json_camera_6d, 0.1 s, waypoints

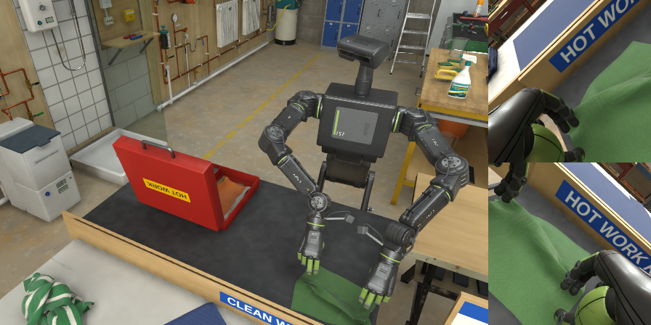R 237 354 1185, 4 84 54, -35 52 -78, 25, tips 15 27 124, 24 67 126, 7 68 125, -10 40 66, -22 39 60. L 379 415 1072, -3 82 57, 58 -45 68, 27, tips 15 -26 124, 24 -67 126, 6 -68 125, -10 -40 66, -21 -39 59. Base. Camera 996, 1 -83 -56
{"right": {"position": [0.237, 0.354, 1.185], "rotation": [0.936, 0.161, -0.312, -0.349, 0.519, -0.780], "gripper": 0.025, "thumb": [0.015, 0.027, 0.124], "index": [0.024, 0.067, 0.126], "middle": [0.007, 0.068, 0.125], "ring": [-0.010, 0.040, 0.066], "little": [-0.022, 0.039, 0.060]}, "left": {"position": [0.379, 0.415, 1.072], "rotation": [-0.815, -0.348, 0.463, 0.579, -0.450, 0.680], "gripper": 0.027, "thumb": [0.015, -0.026, 0.124], "index": [0.024, -0.067, 0.126], "middle": [0.006, -0.068, 0.125], "ring": [-0.010, -0.040, 0.066], "little": [-0.021, -0.039, 0.059]}, "base": [0.000, 0.000, 0.000]}

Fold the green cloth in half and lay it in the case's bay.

{"right": {"position": [0.237, 0.366, 1.196], "rotation": [0.950, 0.141, -0.280, -0.311, 0.529, -0.790], "gripper": 0.025, "thumb": [0.016, 0.027, 0.124], "index": [0.024, 0.067, 0.126], "middle": [0.007, 0.067, 0.125], "ring": [-0.010, 0.040, 0.065], "little": [-0.022, 0.040, 0.058]}, "left": {"position": [0.387, 0.418, 1.092], "rotation": [-0.820, -0.351, 0.452, 0.571, -0.452, 0.685], "gripper": 0.027, "thumb": [0.015, -0.025, 0.124], "index": [0.024, -0.068, 0.126], "middle": [0.007, -0.068, 0.125], "ring": [-0.010, -0.040, 0.066], "little": [-0.021, -0.039, 0.059]}, "base": [0.000, 0.000, 0.000]}
